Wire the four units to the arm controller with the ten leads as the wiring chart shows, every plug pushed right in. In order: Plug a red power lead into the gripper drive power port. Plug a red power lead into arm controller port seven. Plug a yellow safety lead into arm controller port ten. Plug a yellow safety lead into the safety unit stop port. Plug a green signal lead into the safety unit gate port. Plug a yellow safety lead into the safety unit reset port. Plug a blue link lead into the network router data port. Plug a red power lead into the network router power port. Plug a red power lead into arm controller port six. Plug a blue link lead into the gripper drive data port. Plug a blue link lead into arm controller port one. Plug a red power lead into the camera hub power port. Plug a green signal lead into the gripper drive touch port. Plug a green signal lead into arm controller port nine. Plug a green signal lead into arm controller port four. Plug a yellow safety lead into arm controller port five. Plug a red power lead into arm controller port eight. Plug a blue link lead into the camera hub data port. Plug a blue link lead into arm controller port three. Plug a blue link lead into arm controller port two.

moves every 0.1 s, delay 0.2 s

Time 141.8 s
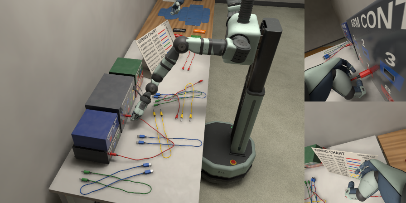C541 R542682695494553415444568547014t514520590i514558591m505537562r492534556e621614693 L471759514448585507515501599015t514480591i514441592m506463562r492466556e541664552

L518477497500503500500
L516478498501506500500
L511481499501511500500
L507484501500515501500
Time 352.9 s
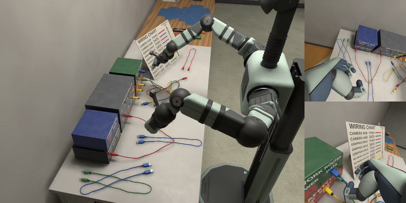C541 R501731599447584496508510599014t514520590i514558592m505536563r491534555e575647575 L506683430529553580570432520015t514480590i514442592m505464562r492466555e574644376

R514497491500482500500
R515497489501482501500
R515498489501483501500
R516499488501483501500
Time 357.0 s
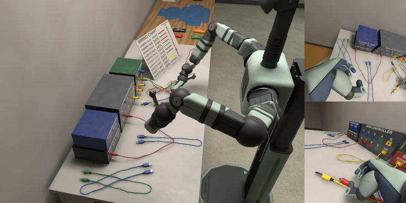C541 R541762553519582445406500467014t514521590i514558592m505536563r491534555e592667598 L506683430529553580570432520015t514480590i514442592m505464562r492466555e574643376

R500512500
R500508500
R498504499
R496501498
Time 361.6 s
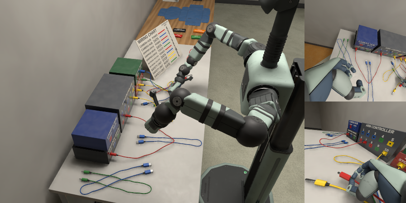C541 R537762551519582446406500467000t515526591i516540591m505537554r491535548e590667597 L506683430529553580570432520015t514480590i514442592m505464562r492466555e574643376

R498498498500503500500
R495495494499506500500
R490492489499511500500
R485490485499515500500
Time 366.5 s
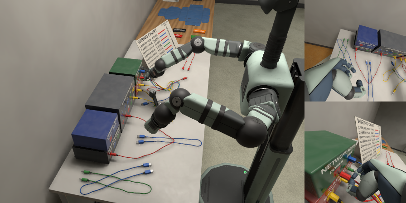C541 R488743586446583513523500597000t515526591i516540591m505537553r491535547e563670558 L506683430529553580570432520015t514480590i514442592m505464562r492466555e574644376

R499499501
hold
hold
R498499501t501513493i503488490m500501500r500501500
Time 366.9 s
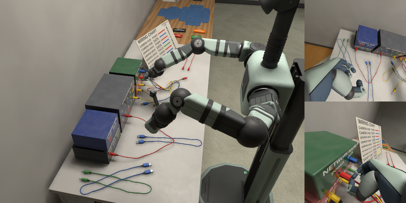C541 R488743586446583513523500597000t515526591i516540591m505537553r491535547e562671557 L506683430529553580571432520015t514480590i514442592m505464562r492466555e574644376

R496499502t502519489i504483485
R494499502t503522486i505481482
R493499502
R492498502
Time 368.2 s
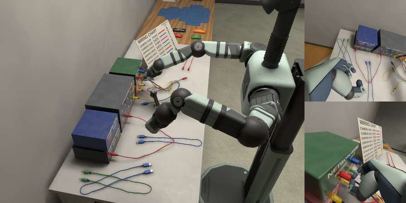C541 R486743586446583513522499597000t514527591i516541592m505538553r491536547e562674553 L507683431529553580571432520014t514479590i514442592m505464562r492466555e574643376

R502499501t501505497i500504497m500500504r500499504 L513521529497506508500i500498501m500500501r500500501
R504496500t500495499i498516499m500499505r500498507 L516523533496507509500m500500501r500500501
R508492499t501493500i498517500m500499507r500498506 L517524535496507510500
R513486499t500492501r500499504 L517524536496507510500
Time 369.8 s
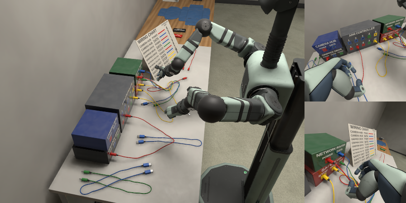C541 R509733571448585507511499599012t514522590i514556591m505537562r491534555e568646557 L529727487519584550598482494012t514478590i515443592m505463562r492466555e551644402

R510507493500484494500 L516526534496507510500e484516556
R510507492500485494500 L514525533496506509500e489518554
R509506492500486495500 L512524530497505507500
R507504494500489497500 L510524525498504504500
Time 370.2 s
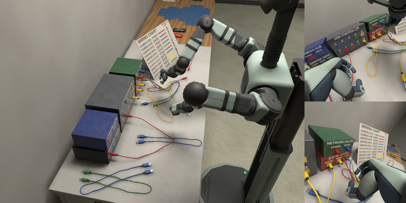C541 R514737567455589495487499599012t514522590i514557592m505537562r491534555e571643561 L536739503512590543598495483012t514478590i515443592m505463562r492466555e541649426

R505502496500493498500 L508523520499502502500
L506521517
R501500498 L505519515500500501500
L504515511
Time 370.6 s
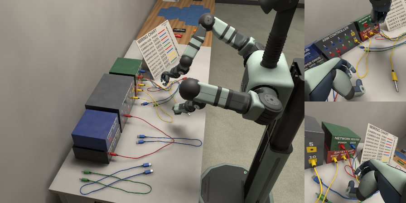C541 R516739565461591489473500596012t514522590i514557592m505537562r491534555e572641564 L539750514509591540598500479012t514478590i515443592m505463562r492466555e540658444

R501499499 L502509506
L501503502
hold
hold
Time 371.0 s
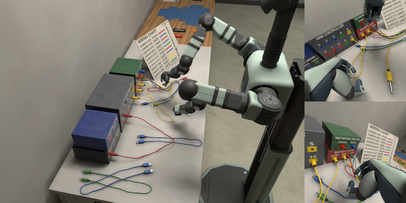C541 R516739565461591489473500596012t514522590i514557592m505537562r491534555e572641564 L540756519508591540598500479012t514478590i515443592m505463562r492466555e540664451

hold
hold
R501499498 L501499498
hold
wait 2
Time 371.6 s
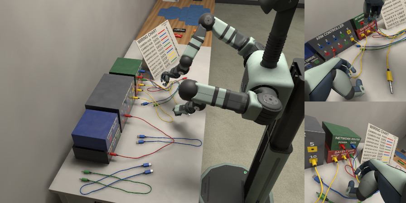C541 R516738564461591489473500596012t514522590i514557592m505537562r491534555e572641564 L540756518508591540598500479012t514478590i515443592m505463562r492466555e540664451

L494503499t500499500i500502499
L487506499t501495499i501505498m500500499r500500499
L480510499t500499500i500501500m500501500r499500500
L478512500t500495499i500504499m500500499r500500499
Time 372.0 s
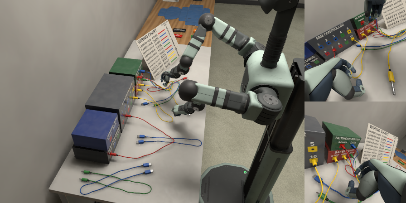C541 R516738564461591489473500596012t514522590i514557592m505537562r491534555e572641564 L538757518508592539598500479011t514478590i515444591m505463562r492466555e540664451

L483515500t500501501i500499501m500500501r500500501
L491517499i500499501
L497517499m500500501
L500516499
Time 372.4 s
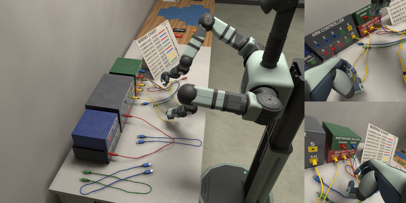C541 R516739564461591489473500596012t514522590i514557592m505537562r491534555e572641564 L529763518508591539598500479007t514475590i515446591m505464562r491466555e539667449

L501513500
L501510500
L501507499
L501504499
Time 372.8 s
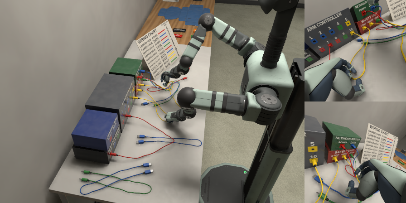C541 R516738564461591489473500596012t514522590i514557592m505537562r491534555e572641564 L529770518508591540598500479009t514476591i515445592m505464563r491466556e539673450

L501502499
hold
Li499499500
hold
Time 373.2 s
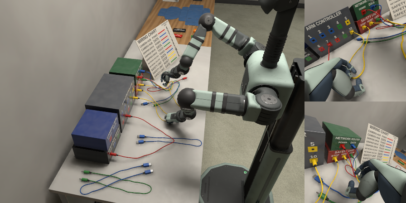C541 R516738564461591489473500596012t514522590i514557592m505537562r491534555e572641564 L529771518508591540598501479009t515476590i515445592m505464563r491466556e539674450

Lt499501500
L501502499
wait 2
Lt499500501
Lt500497501i500502501
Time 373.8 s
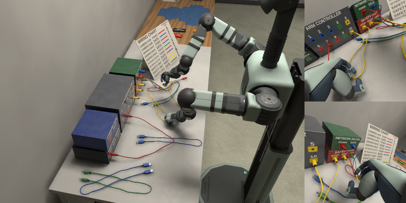C541 R516738564461591489473500596012t514522590i514557592m505537562r491534555e572641564 L529771518508591540598501479010t515477590i515445591m505464563r491466556e539674450

Lt500496501i501504501
hold
L501503499t499497500i500505500
Li500505500
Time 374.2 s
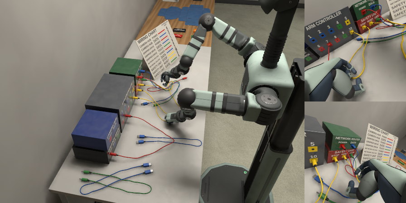C541 R516738564461591489473500596012t514522590i514557592m505537562r491534555e572641564 L529771518508591540598501479006t515474590i515448592m505464563r491466556e539674450

Lt499498500i500505500
Lt499498500i500504500
Lt499497500i500504500
Lt499497500i500504500
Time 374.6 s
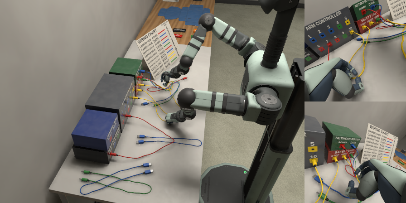C541 R516738564461591489473500596012t514522590i514557592m505537562r491534555e572641564 L529771518508591540598501479002t515472590i515453591m505464563r491466556e539674450

Lt499496500
Lt499496501
Li500504500
Lt499496501
R500500500
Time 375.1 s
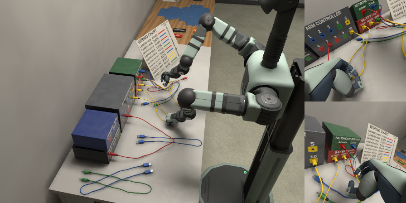C541 R516738564461591489473500596012t514522590i514557592m505537562r491534555e572641564 L529771518508591540598501479000t515469590i516457592m505464563r491466556e539674450

Lt500498499i501502498r500500499
Lt500495497i501505496m500500498r500500498
Lt500493496i501507495m500500497r500500497
hold
L502501499m500500497r500500498
L502499500i497505497m500500497r500500498
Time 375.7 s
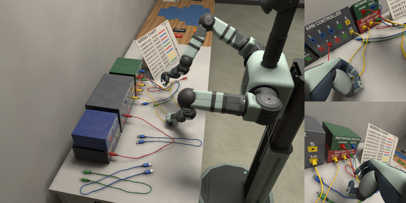C541 R516739564461591489473500596012t514522590i514557592m505537562r491534555e572641564 L529771518508591540598501479000t516469590i517457591m505464561r491466554e539674450

L502497500t499493497r500500498
L502494499m500500497r500500498
L501491499t501494497r500500498
L500488499t501496498i501504497m500500497r500500498
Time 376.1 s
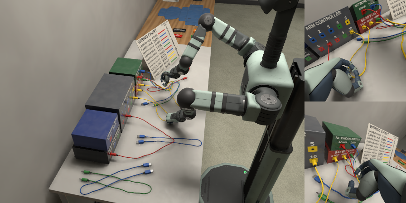C541 R516739564461591489473500596012t514522590i514557592m505537562r491534555e572641564 L529771518508591540598500479000t515468590i517457592m505464557r491466551e539674450

L500487499t501497499i501503498m500499499r500499498
L501489500r500499499
L501493500m500500501r500499500
Lr500500501
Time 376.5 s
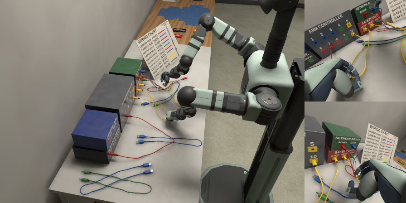C541 R516738564461591489473500596012t514522590i514557592m505537562r491534555e572641564 L529767518508591540598500479000t514468590i517457592m505463554r491466549e539670449

Lm500500501
L501499499
hold
L500497499
L498494498e499499493
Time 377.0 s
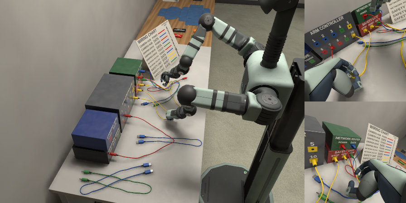C541 R516739564461591489473500596012t514522590i514557592m505537562r491534555e572641564 L529765518508591540598500479000t514468591i517457592m505463556r491465549e539669449

L494488496e498495489
L489483493e499487488
L486479491
L486476491
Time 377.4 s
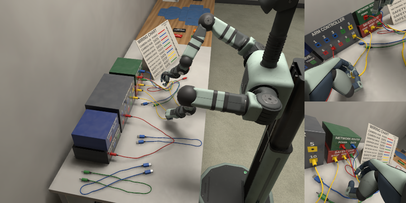C541 R516739564461591489473500596012t514522590i514557592m505537562r491534555e572641564 L527762517508591540598500479000t514468591i517457592m505463556r491465549e538668446

L485475491500499499500
L484477491501498499500
L482479492503497497500
L479480494504496495500
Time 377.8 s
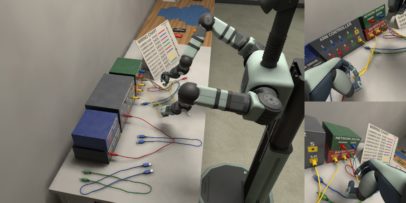C541 R516739564461591489473500596012t514522590i514557592m505537562r491534555e572641564 L521752514509591540598500479000t514468591i517457592m505463556r491465549e539659440

L477482494505494494500
L477483494506493493500
L476483494507493493500
L477484495506493493500
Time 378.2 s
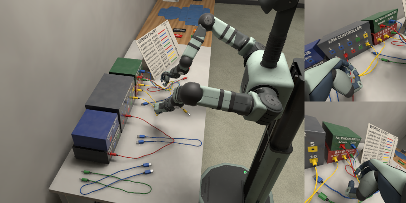C541 R516739564461591489473500596012t514522590i514557592m505537562r491534555e572641564 L510743511512588547599493487000t514468591i517457592m505463556r491465549e539654431

L482487496505494494500
L488490497504496496500
L493494498502497498500
hold
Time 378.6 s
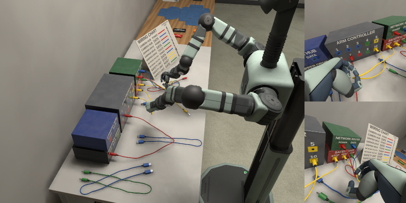C541 R516739564461591489473500596012t514522590i514557592m505537562r491534555e572641564 L502737509516582555599485495000t514468591i517457592m505463556r491465549e540654428

L501499499
hold
hold
R500502497
R499507494
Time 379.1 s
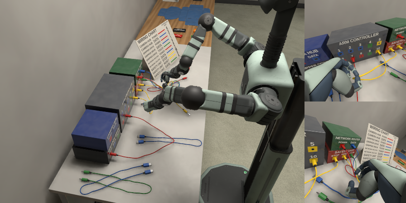C541 R516739564461591489473500596012t514522590i514557592m505537562r491534555e572641564 L499735509516581557598483497000t514468591i517457592m505463556r491465549e540653427

R498513490
R496517488
R495521486
R495522485
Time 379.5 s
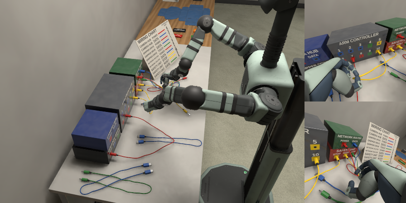C541 R515743561461591489473500596012t514522590i514557592m505537562r491534555e569646560 L500735509516581557598483497000t514468591i517457592m505463556r491465549e540654427

R496521485
R496519486
R497514490
R499508494
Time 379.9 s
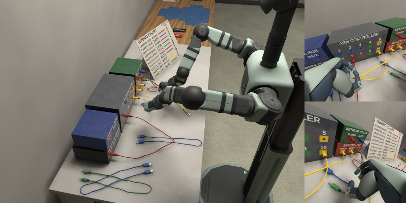C541 R512752556461591489473500596012t514522590i514557592m505537562r491534555e565653555 L499736509516581557598483497000t514468591i517457592m505463556r491465549e540654427

R501504497
hold
R501499500
hold
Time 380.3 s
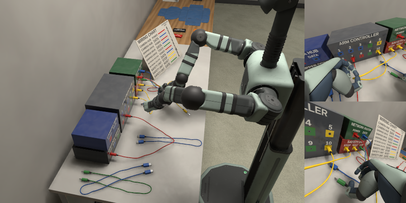C541 R511756553461591489473500596012t514522590i514557592m505537562r491534555e563657552 L499735509516581557598483497000t514468591i517457592m505463556r491465549e540653427

R501500501t500501500i500499500
R501503506i500498499
R500506511t500506498i501494498m500500498r500500499
R500511517t500500499i500499500m500499500r500500501
R501515520t501504499i501496499m500500499r500500499
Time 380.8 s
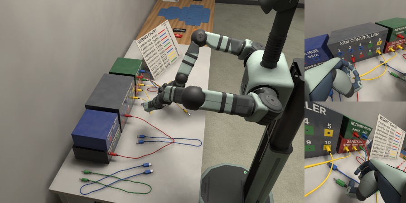C541 R511758555461591489473500596009t514524590i515554591m505537562r491534555e563658553 L499735509516581557598483497000t514468591i517457592m505463556r491465549e540654427

R501516515t500498501i499502501m500500501r500500501
R501517507
R501517503
R501516500
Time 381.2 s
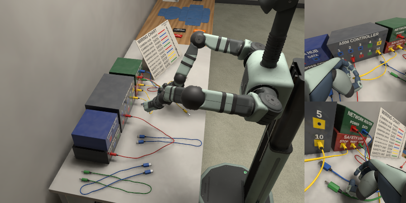C541 R511764562461591489473500596007t515525590i515553591m506537562r491534555e563662557 L499735509516581557598483497000t514468591i517457592m505463556r491465549e540654427

R501512499i500501500
R501509499
R502506500
R501503500
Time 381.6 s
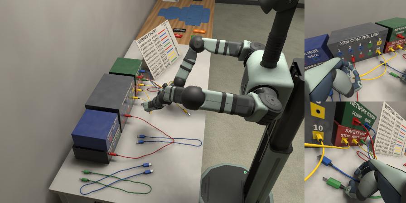C541 R511771562461591489473500596010t514524590i514555591m506537562r491534556e562668556 L499735509516581557598483497000t514468591i517457592m505463556r491465549e540654427

hold
hold
Rt500500501
hold
Rt500501501i500499501
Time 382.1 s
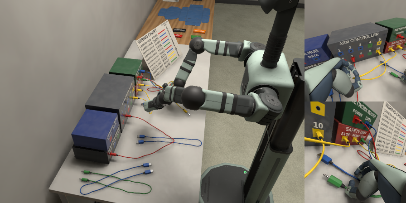C541 R511772562460591489472500596010t515523590i515555591m506537562r491534556e562670556 L500735509516581557598483497000t514468591i517457592m505463556r491465549e540654427

Rt500505500i500495500
hold
Ri501495500
Ri501495500
Ri501495500
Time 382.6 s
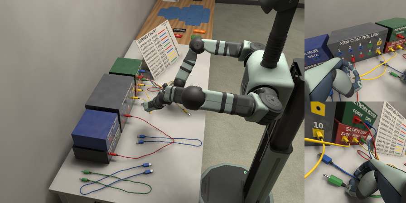C541 R511772562461591489472500596005t515526590i515551591m506537562r491534556e562670556 L500735509516581557598483497000t514468591i517457592m505463556r491465549e540654427

Rt499502500i500495500
Rt499503500i500495500
Rt499504500i500495499
Rt500504500i501496499
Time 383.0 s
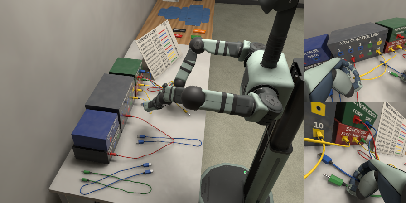C541 R510772562460591489472500596000t515528590i516545592m506537562r491534556e562670556 L500735509516581557598483497000t514468591i517457592m505463556r491465549e540654427

Rt500504500i501496499
Rt500504500i501496499
Rt499502499i500498498r500500499
Rt500505498i501495497m500500498r500500498
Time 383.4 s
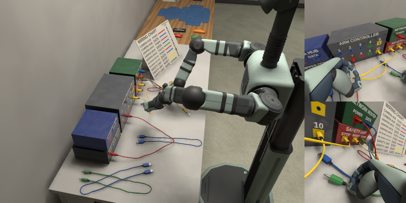C541 R511772562460591489472500596000t515530591i517543592m506537562r491534556e562670556 L500735509516581557598483497000t514468591i517457592m505463556r491465549e540654427

Rt500508496i501493495m500500497r500500497
hold
Rm500500497r500500498
R501499501r500500498
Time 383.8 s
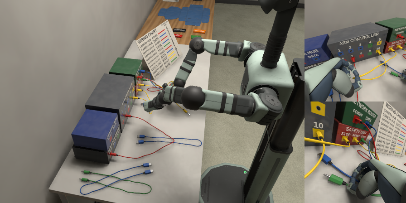C541 R511772562461591489472500596000t516530590i517542592m506537560r491534553e562670556 L499735509516581557598483497000t514468591i517457592m505463556r491465549e540654427

R502497501m500500497r500500498
R501493500t500506497i501494496r500500498
R501490500t499504498i500496497m500500497r500500498
R501489500t500503499i501497498r500501498
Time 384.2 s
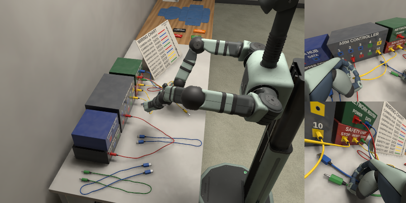C541 R511772562461591489472500596000t516530590i517542592m506537557r492534551e562669556 L499736509516581557598483497000t514468591i517457592m505463556r491465549e540654427

R501491499m500500499r500501499
R501494499m500500501r500501500
Ri500496498
hold
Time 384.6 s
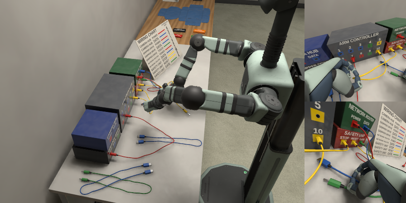C541 R511768562461591489473500596000t515530591i517543592m506537555r491535549e563666556 L500735509516581557598483497000t514468591i517457592m505463556r491465549e540653427

hold
hold
R504499501
R508498502
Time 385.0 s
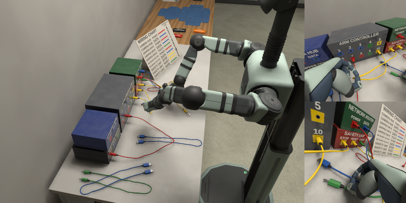C541 R511768562461591489473500596000t515530591i516543592m506537556r491535549e563665556 L499735509516581557598483497000t514468591i517457592m505463556r491465549e540653427

R513497505
R518496507
R521495508
R522495508500499500500
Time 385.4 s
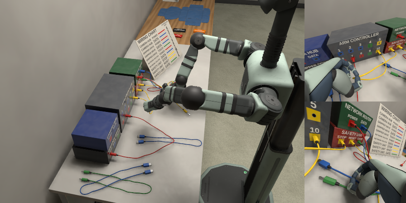C541 R515767564461591489473500596000t515530591i516543592m506537556r491535549e563664558 L499735509516581557598483497000t514468591i517457592m505463556r491465549e540653427

R523494508500497500500
R525493507500495501500
R527492507499492502500
R528490507499490502500
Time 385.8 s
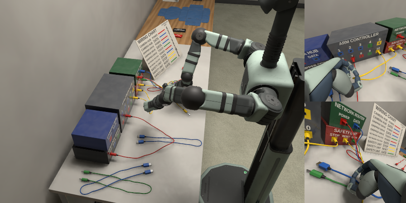C541 R526764567461591487468500595000t515530591i516543592m506537556r491535549e566659565 L499735509516581557598483497000t514468591i517457592m505463556r491465549e540654427

R526488505499488502500
R523486502499485502500e520481524
R520484498499483501500e523479524
R518483495499483501500t500504498i501496497e524481522
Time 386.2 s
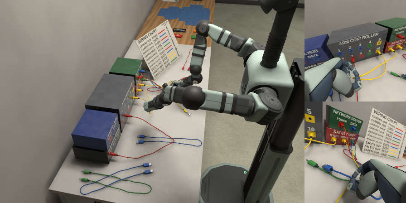C541 R536760569461590479454500589000t515530591i516543592m506537556r491535549e571654572 L500735509516581557598483497000t514468591i517457592m505463556r491465549e540654427

R516482493499482501500t500505498i501495497e525485521
R515482493499481501500t500506497i501494496m500501499r500501499e526489522
R515481493498481502500m500501498r500501498
R515482493498481502500t500507497i501493496
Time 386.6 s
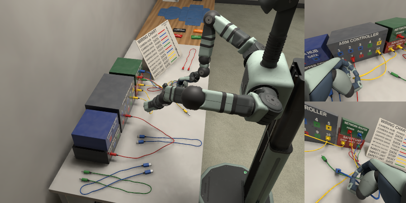C541 R544753567467589468432501573000t515530591i516542592m506537556r491535549e582645582 L500736509516581557598483497000t514468591i517457592m505463556r491465549e540654427

R515484491498481502500m500500498
R515486489499481502500i501493495
R516491484500481501500t499506497i498495497
R517497479500481500500t499504498i499497498m500500501
